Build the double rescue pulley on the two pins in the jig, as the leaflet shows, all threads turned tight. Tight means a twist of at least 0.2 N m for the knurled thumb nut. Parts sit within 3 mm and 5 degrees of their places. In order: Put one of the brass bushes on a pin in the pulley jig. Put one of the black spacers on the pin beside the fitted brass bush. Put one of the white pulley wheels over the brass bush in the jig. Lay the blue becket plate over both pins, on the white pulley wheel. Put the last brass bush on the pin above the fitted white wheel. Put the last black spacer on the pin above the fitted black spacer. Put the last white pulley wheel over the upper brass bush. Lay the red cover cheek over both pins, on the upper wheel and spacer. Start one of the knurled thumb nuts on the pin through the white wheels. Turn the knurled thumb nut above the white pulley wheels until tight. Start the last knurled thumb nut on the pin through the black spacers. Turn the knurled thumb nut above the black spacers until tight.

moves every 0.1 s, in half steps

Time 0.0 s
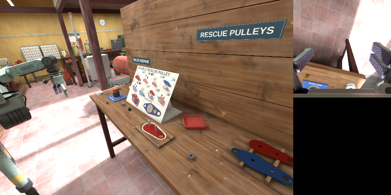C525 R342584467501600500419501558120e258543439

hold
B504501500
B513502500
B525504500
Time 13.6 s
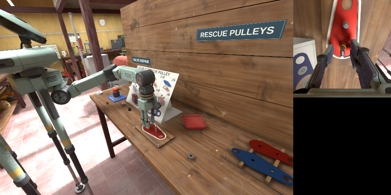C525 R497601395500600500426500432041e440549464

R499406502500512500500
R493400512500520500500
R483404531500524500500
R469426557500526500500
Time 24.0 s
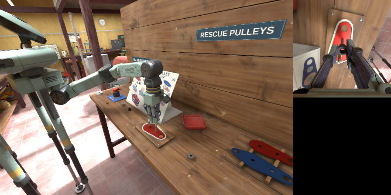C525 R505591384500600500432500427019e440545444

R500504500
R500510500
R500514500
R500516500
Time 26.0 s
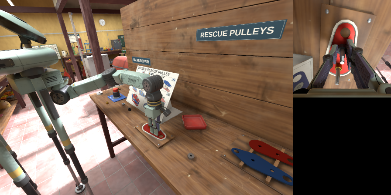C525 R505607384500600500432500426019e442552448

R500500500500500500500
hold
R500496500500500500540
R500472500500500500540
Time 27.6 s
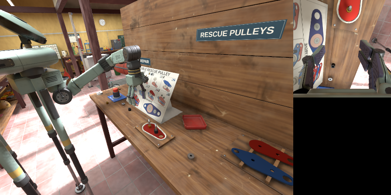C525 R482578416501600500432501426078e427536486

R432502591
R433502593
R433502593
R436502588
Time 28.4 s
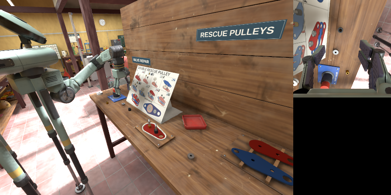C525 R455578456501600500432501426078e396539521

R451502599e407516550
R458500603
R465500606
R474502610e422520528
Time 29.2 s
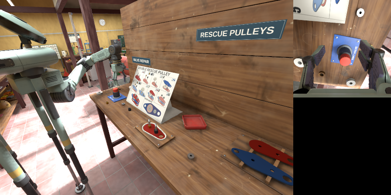C525 R443578502500600499432500426078e363543533

R511502611
R518502611e491496498
R520500611e498482492
R521498608e509488496
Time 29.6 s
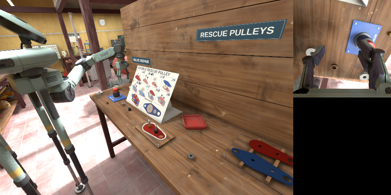C525 R446578525500600499432499426078e360543533

R521500608
R521504608
R523510608
R521530600
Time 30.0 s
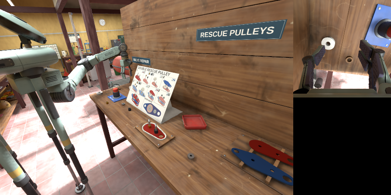C525 R450578549500600499432499426078e366545533

R519556584
R515580558
R511592536
R506580517
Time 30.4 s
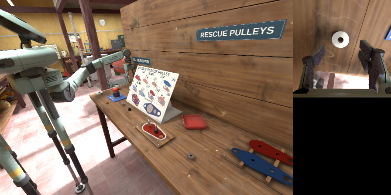C525 R453593562500600499432500426078e370553535

R501558506
R502528500
hold
hold
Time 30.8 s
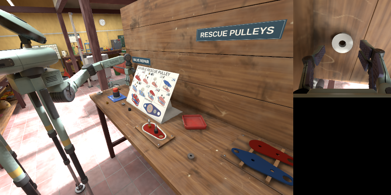C525 R454601563500600500432500426078e369556536

R500500498
hold
R500500500
R500502500
R500514500
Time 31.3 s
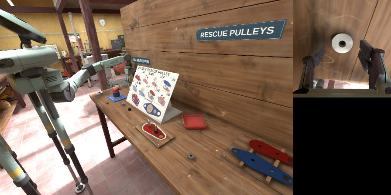C525 R453601563500600500432500426078e368556536

R500530500
R500540500
R500540500500500500488
R500532500
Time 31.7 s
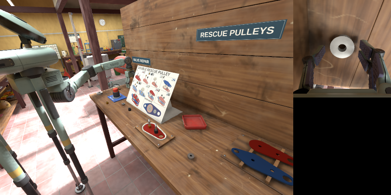C525 R453609563500600500433500426077e368560537

R500522500
R500512500
hold
hold
R500500500500500500480
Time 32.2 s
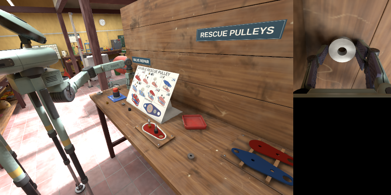C525 R453612563500600500432500426066e367561537

hold
hold
hold
hold
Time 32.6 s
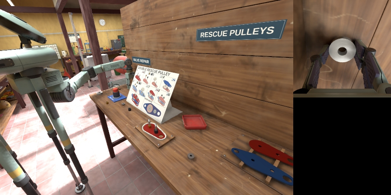C525 R453612563500600500432500426056e367561537

hold
hold
hold
hold
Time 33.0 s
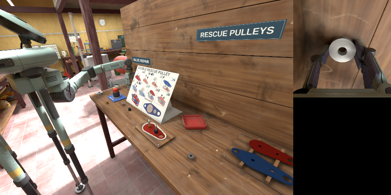C525 R453612563500600500432500426056e367561537

hold
R500476502
R500448500
R498420499
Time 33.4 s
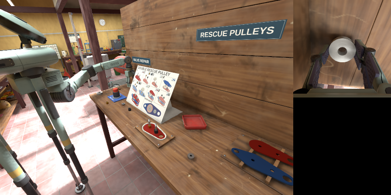C525 R453605563500600500432500426056e368559537

R495406495
R487400491
R477406481
R457422468
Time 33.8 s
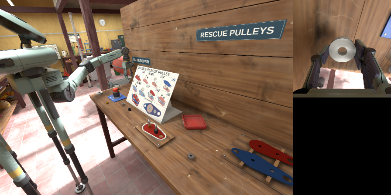C525 R450584560501600500432501426056e367548534

R441446455
R426470444
R418490438
R416502437
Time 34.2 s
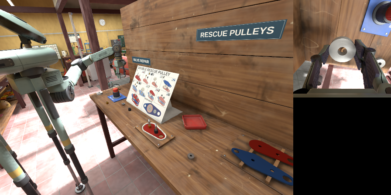C525 R434578548501600501432502426056e351544534

R418502438
R421502440e423508489
R426502442e425496480
R441502455e437478473
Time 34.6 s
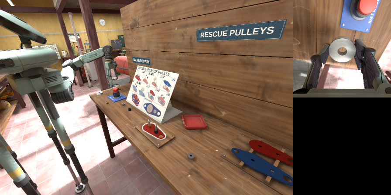C525 R418579536501600501432501426056e333545531

R459502467e455480478
R477502483e481492490
hold
hold
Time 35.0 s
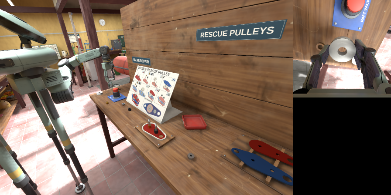C525 R413579533500600500432500426056e326542528

hold
hold
R500500500500500500500 B499498500
B498495500
B497491500
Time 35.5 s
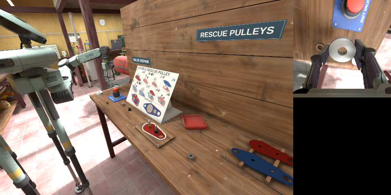C525 R414579532500600500432500426056e327542527

B496488500
B495485500
B494481500
B493477500
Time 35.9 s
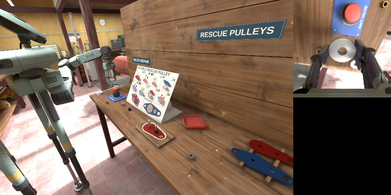C525 R418579527500600500432500426056e331542522

B492475500
B491472500
B490469500
B489466500
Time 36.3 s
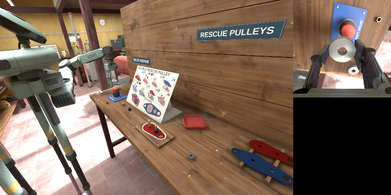C525 R425579517500600500432500426056e338542512

B488464500
B488463500
B487461500
B487459500
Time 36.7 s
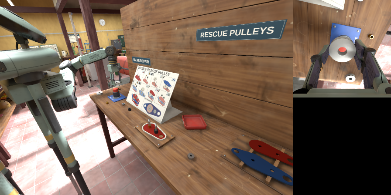C525 R435579503500600500432500426056e348542498

B487458500
B486456500
B485455500
B485455500
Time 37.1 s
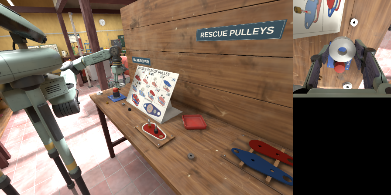C525 R447579487500600500432500426056e360542482

B486455500
B486455500
B486455500
B485455500
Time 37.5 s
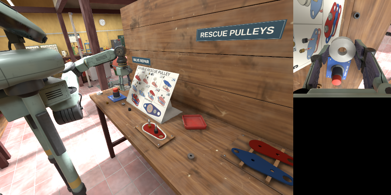C525 R459579471500600500432500426056e372542466

B485455500
B486457500
B487459500
B487460500
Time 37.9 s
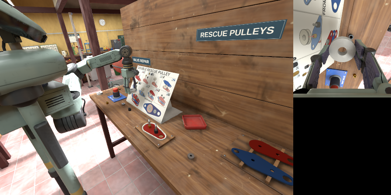C525 R471579455500600500432500426056e384542450

B488462500
B488463500
B489466500
B490469500
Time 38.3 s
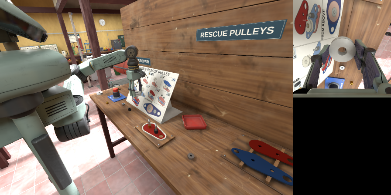C525 R480579442500600500432500426056e394542437

B491471500
B492474500
B493477500
B494481500
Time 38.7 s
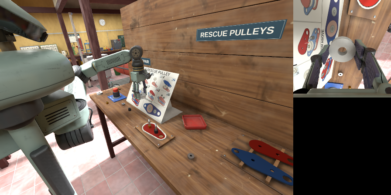C525 R488579432500600500432500426056e401542427

B495485500
B495487500
B497490500
B498494500
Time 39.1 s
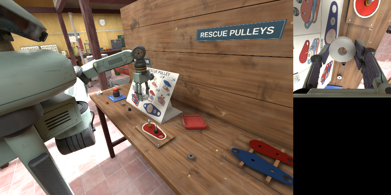C525 R491579427500600500432500426056e404542423

hold
hold
hold
hold
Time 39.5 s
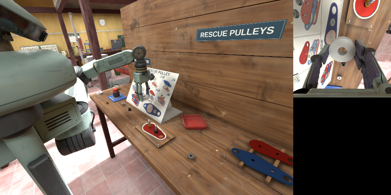C525 R491579427500600500432500426056e404542422

hold
R503506481
R508512459
R513518439
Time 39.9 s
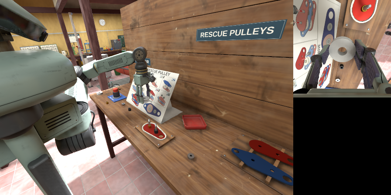C525 R493581421500600500432500426056e405542422

R516522424
R518526415
R518526415
R515528422
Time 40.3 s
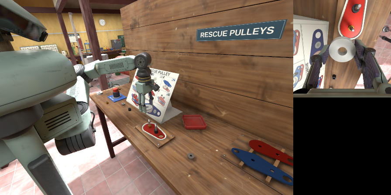C525 R496586403500600501432500426056e408540422

R515528430
R510528450
R507524469
R503514487
